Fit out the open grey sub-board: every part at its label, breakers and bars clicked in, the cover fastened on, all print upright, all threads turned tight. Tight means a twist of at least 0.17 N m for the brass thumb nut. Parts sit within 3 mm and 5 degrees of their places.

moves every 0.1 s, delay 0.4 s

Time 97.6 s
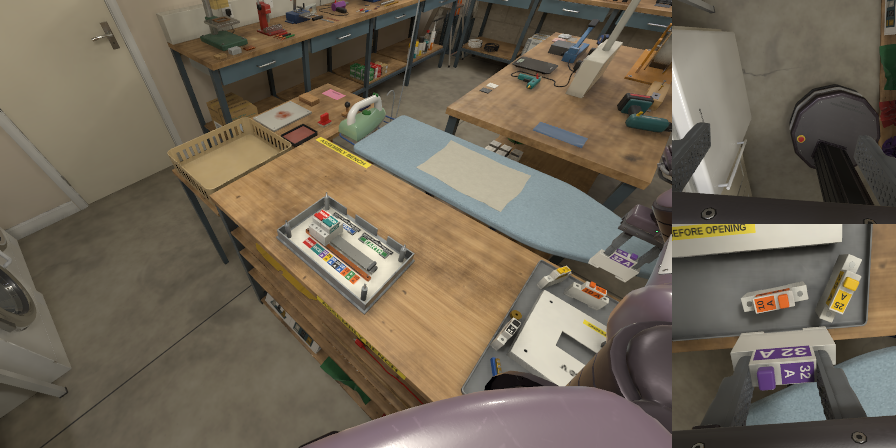C549 R667647345499600500428500570044e603562301 L370598265499600500584501554110e384509195 E479549

hold
hold
hold
hold
hold
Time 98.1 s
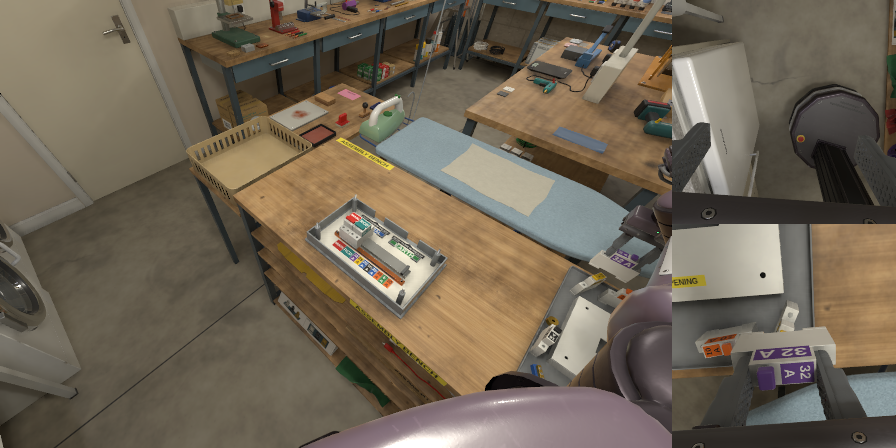C549 R671644344501600500428501570044e612563299 L373600265501600500584499554110e393508193 E479549

hold
hold
hold
hold
R490493501500485500500
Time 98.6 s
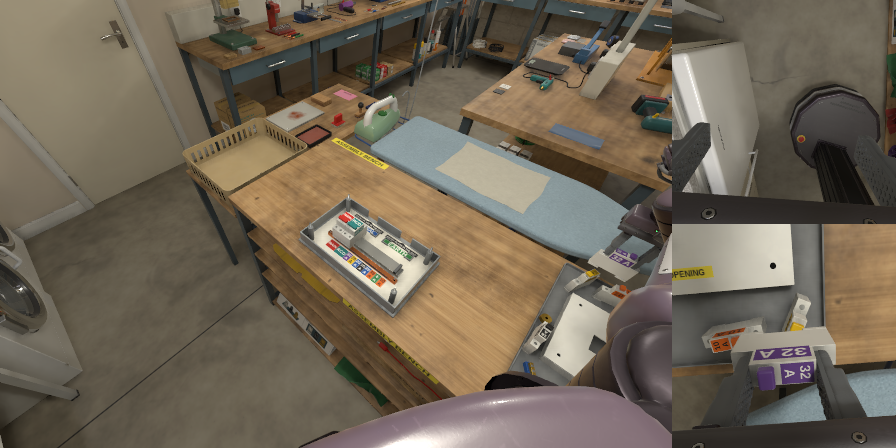C549 R668645345500600500428500570044e607562300 L370599265500600500584500554110e388509194 E479549

R477483505500468500500
R466481506500462500500
R457487506500461500500
R453492508500459500500
R451496511500457500500
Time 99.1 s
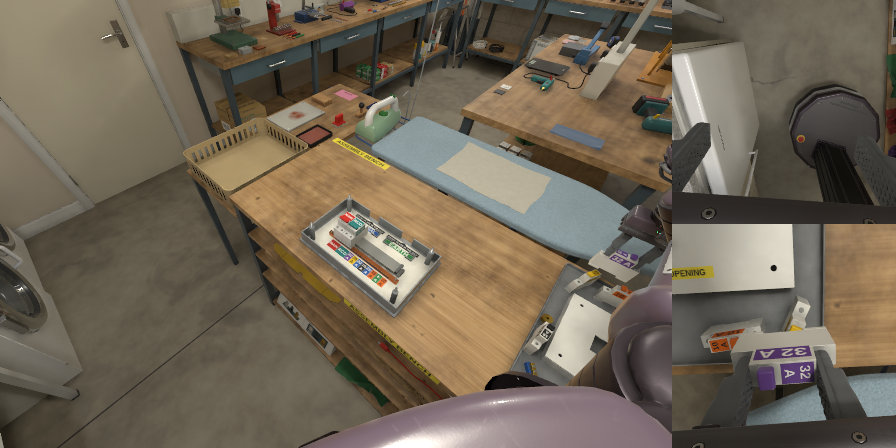C549 R667645345500600500422500563044e608561299 L371598265500600500584500554110e387509194 E479549

R449499512500456500500
R448500512500456501500
R448499511500456501500
R448498510500456500500
R449498510500457500500
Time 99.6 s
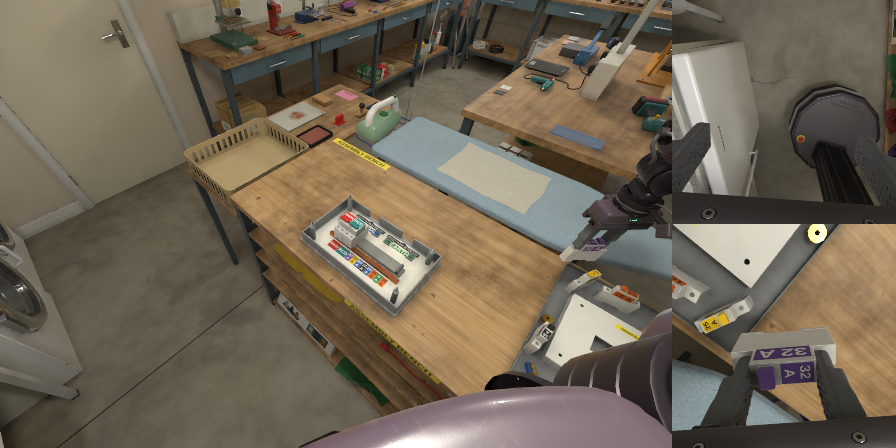C549 R642639352501600500402501481044e619555284 L371599265500600500584500554110e388509195 E479549

R449498511500456500500
R449499511500456500500
R449499512500456501500e487494521 Le499500503
R449498512500456501500e485492523
R449497511501456500500
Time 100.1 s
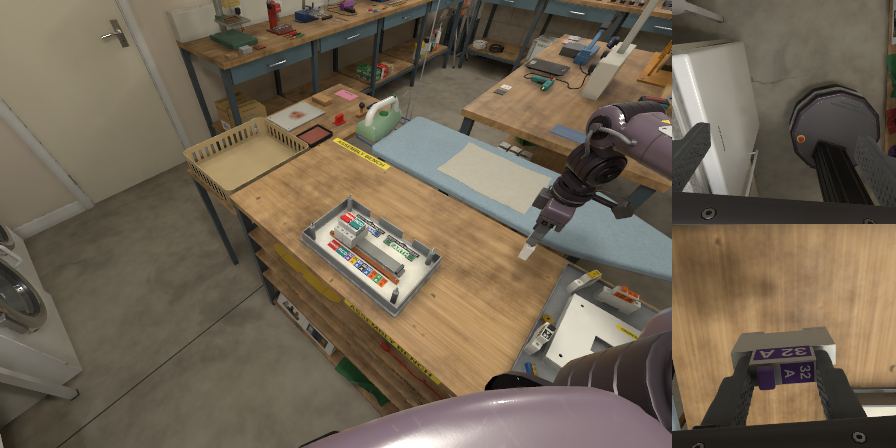C549 R617639358500600500442501419044e618555286 L371599265500600500584500554110e388509194 E479549

R450499510500456500500
R450499510500456500500
R449498511500457500500
R449498511500457500500e470493528
R450499511500456500500e469491526
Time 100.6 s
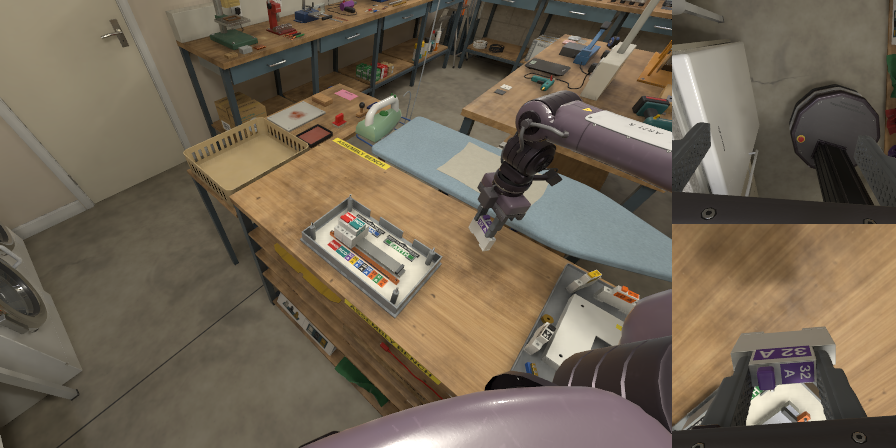C549 R588639365500600501524501403044e611552296 L371599265500600500584500554110e388509194 E479549

R450499511501456500500
R450499511501456501500 L500500498
R450499511500456501500
R451501511500456500500
R451506511501456500500
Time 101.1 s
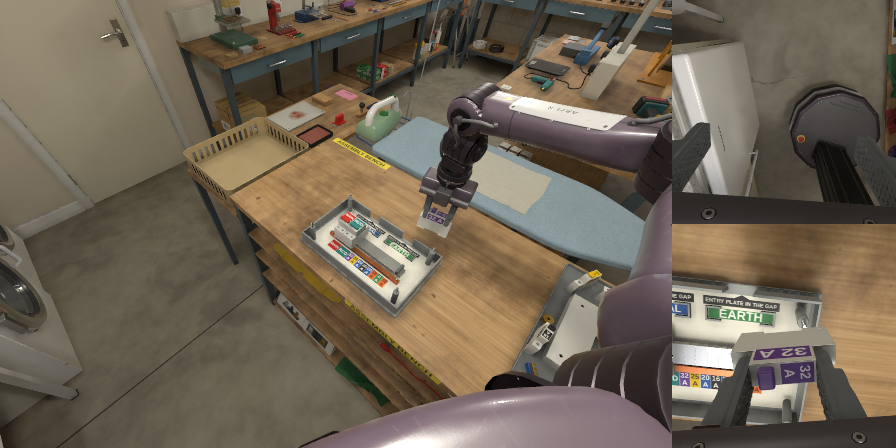C549 R560639372500600500589500454044e597549311 L371599265500600500584500554110e389509194 E479549

R457513509501458500500
R470523506500462500500
R484531503500471500500
R495538501501486500500
R501536499
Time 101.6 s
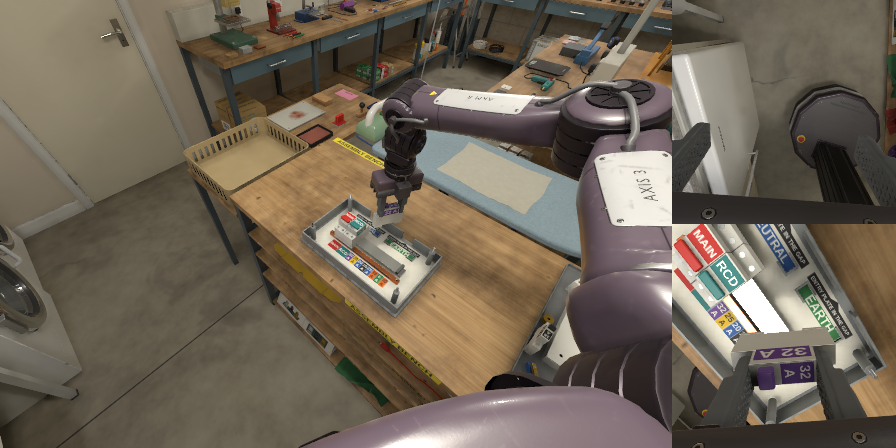C549 R533641379500600500593500536044e576547322 L371599265500600500584500554110e389509194 E479549

R503527499500500501500
R502516499
hold
R501500499
hold
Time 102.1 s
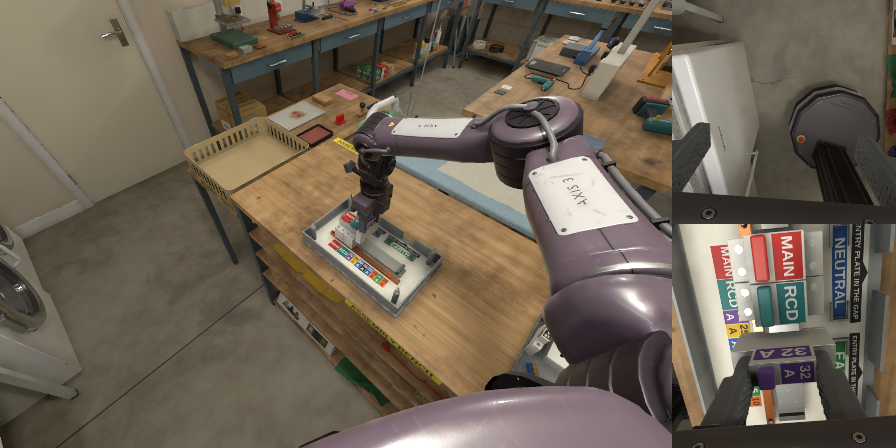C549 R524658381500600500570500571044e563555326 L372599265500600500584500554110e389509193 E479549

hold
hold
hold
R500499498
hold
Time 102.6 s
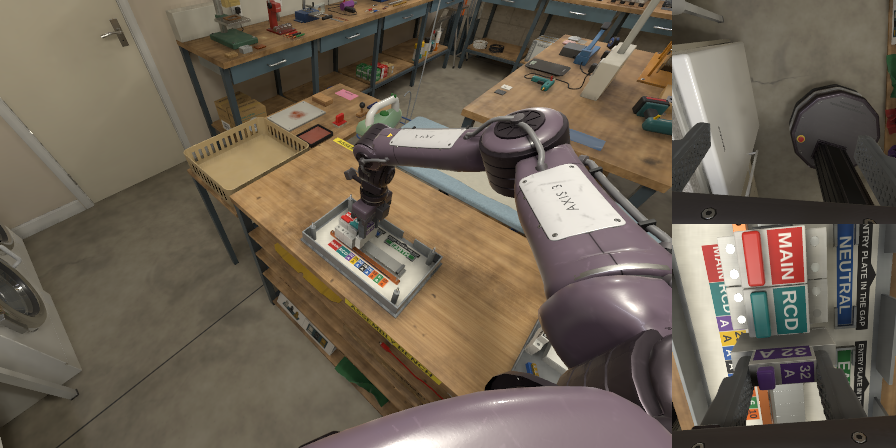C549 R524663381500600500570500571044e562558326 L372599265500600500584500554110e389509193 E479549

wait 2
R499503502
R497507504
R497506502
hold
R501498499501500500500
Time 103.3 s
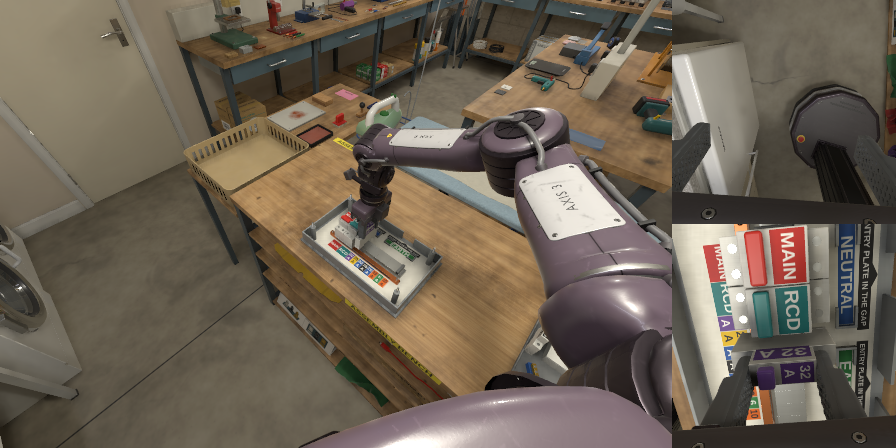C549 R523663381500600500570500571044e562558326 L372599265500600500584500554110e389509193 E479549

R501498498
hold
hold
R501500500
R500502501499500500500
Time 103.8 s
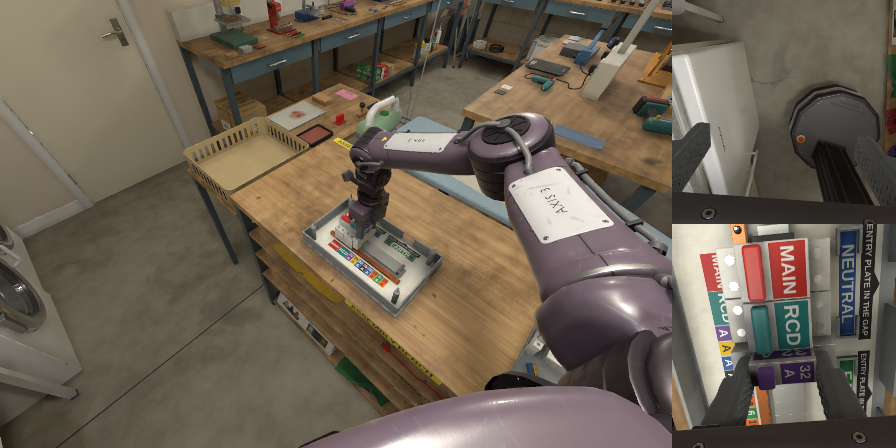C549 R522665382500600500570500572044e559560326 L372599265500600500584500554110e389509193 E479549

R500504500
R500505499
R500504497
R500501497
R500500497
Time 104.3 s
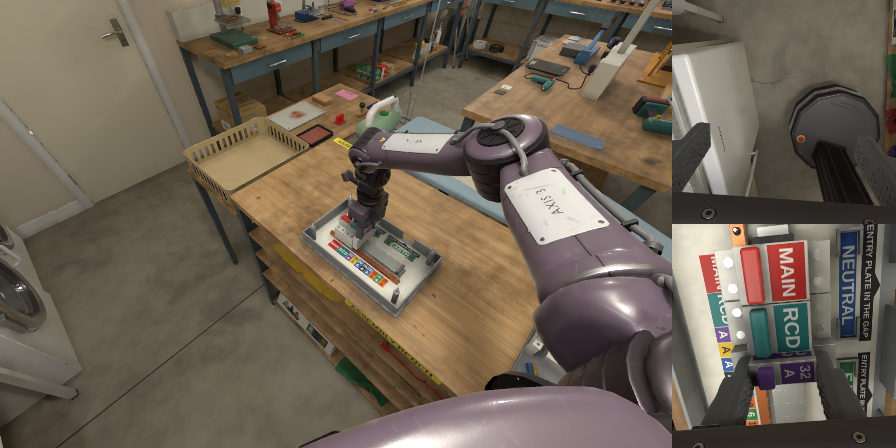C549 R522666383500600499570501571044e557561326 L372599265500600500584500554110e389509193 E479549

hold
R501501498
R501503499
hold
hold
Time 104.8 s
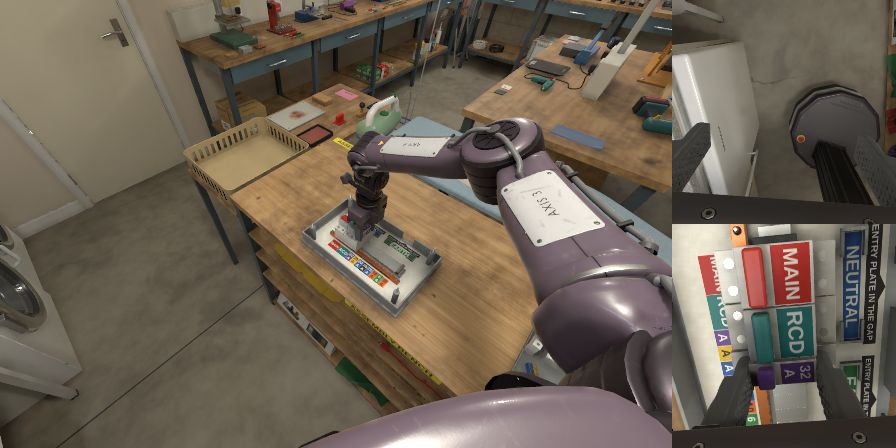C549 R521667383500600500570500571044e557562326 L372599265500600500584500554110e389509193 E479549

R501505498
R501510498
R501513498
R501516498
hold
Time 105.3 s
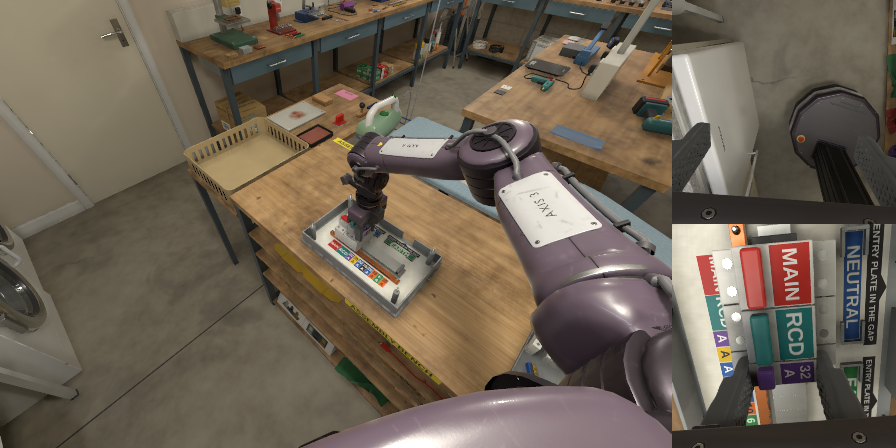C549 R521668383500600500570500571044e556562327 L372599265500600500584500554110e389509194 E479549

R501514498
R501508498
R501502498
R501499498
R501497498
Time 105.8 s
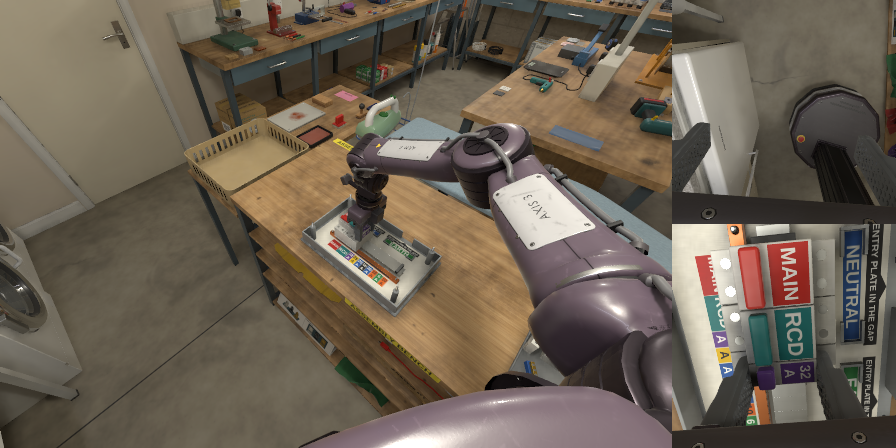C549 R521669385500600500570500571044e554564328 L371599266500600500584500554110e389509196 E479549

R501496498
hold
hold
R500496498500499500510
hold
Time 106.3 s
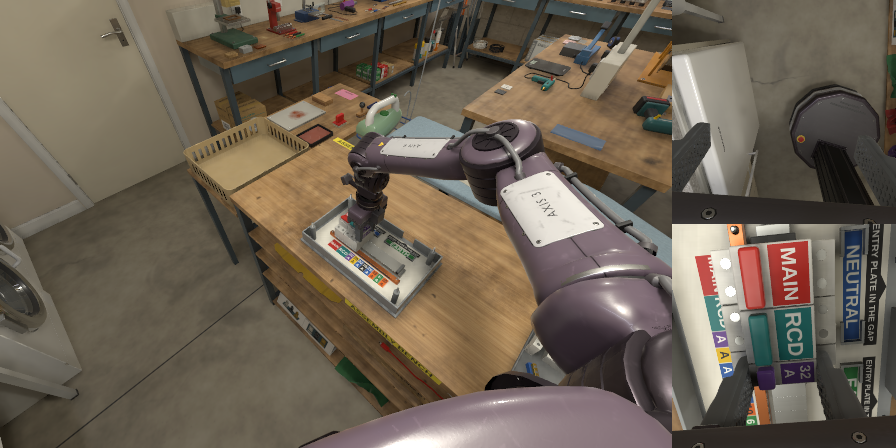C549 R522668382500600500570500571044e557562326 L371599265500600500584500554110e389509194 E479549

hold
R501497498
hold
hold
hold
hold
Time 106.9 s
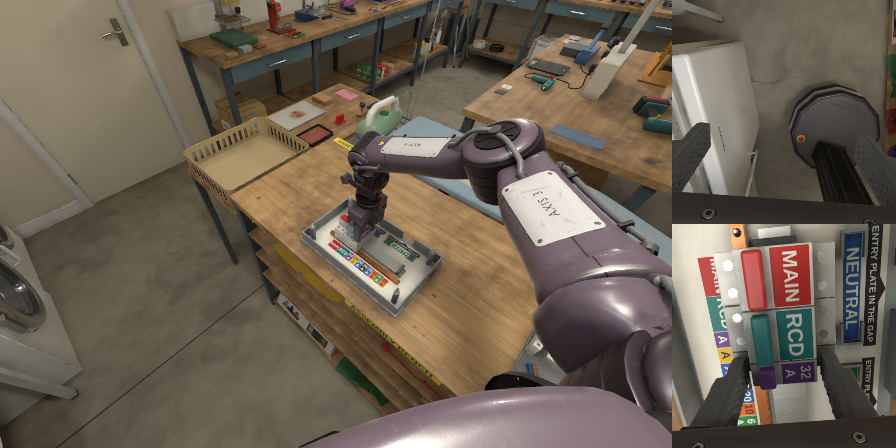C549 R521667383500600500570500571054e557562326 L372599265500600500584500554110e389509193 E479549

hold
R501489498
R501479498
R501476499
R501478499
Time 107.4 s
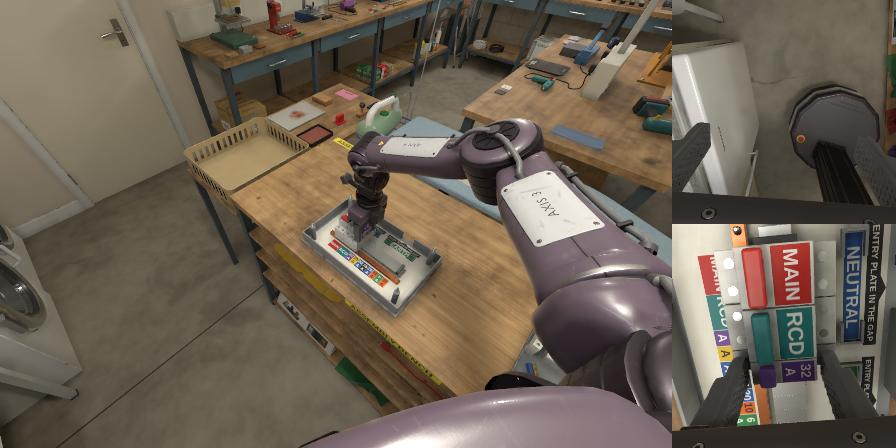C549 R522668383500600500570500572054e557562326 L372599265500600500584500554110e389509193 E479549

R502486499
hold
hold
hold
hold
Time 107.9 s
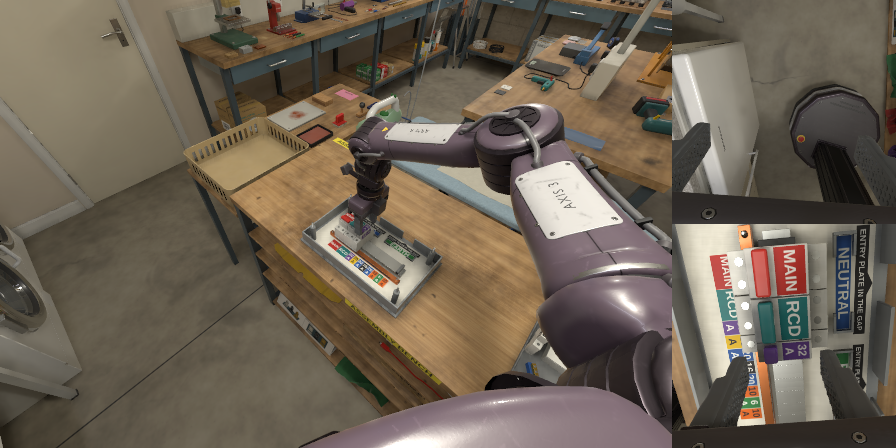C549 R521657383500600500570500572054e560556326 L372599265500600500584500554110e389509194 E479549

B501500499
B502497490
B505491473
B507486456
R505502502 B509482444
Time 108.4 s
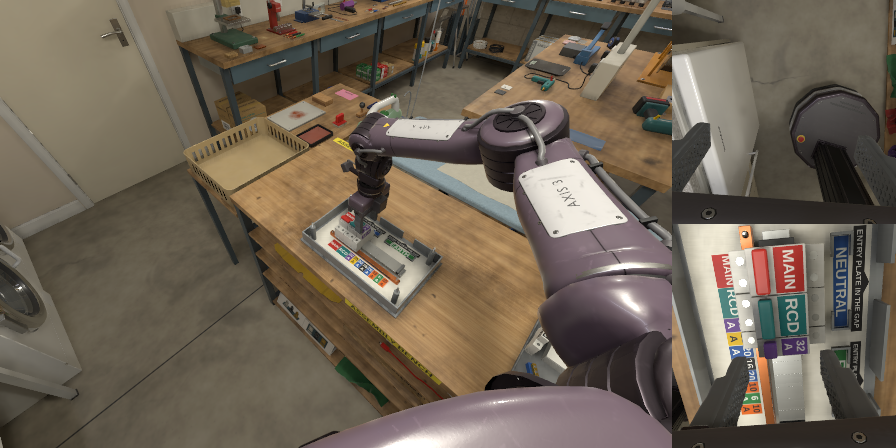C549 R522657383500600500570500572054e560556326 L372599265500600500584500554110e389509193 E479549

B510480440
B510481444
R500498497500500500500 B508485455
B504490471
B501497489
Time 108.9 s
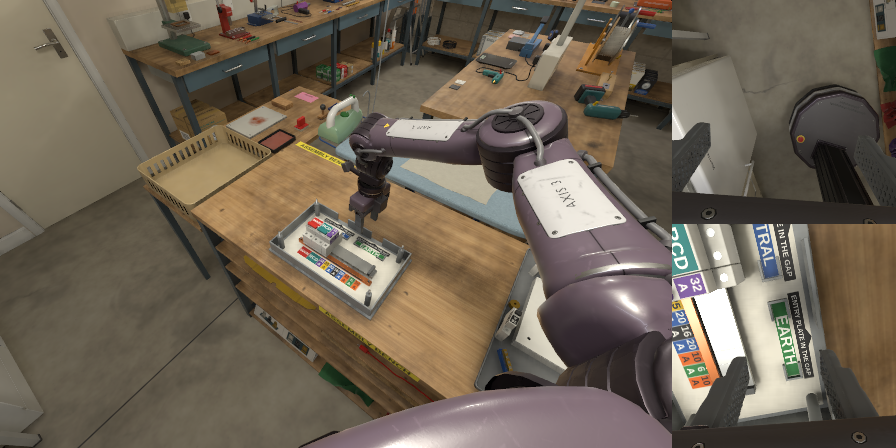C549 R523657383500600500570500572054e557556327 L372599265500600500584500554110e390509190 E479549

hold
hold
hold
hold
hold
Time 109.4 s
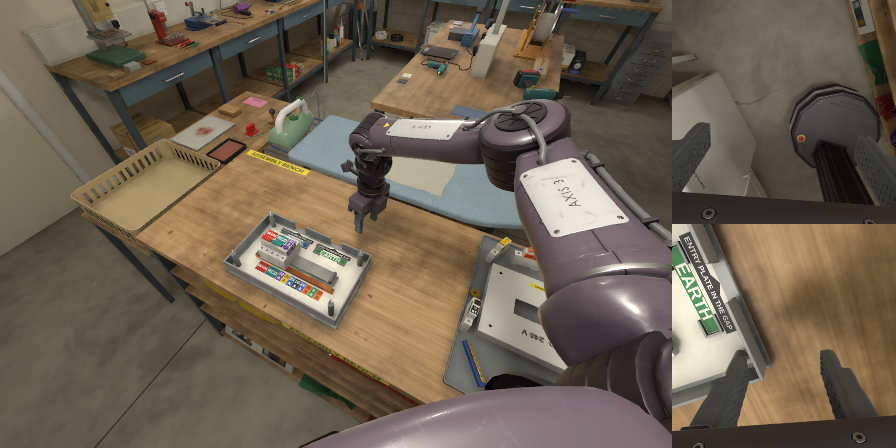C549 R521657382500600499570501572054e559555325 L371598264500600500584500554110e388509192 E479549

hold
hold
hold
hold
R512490498500501500508
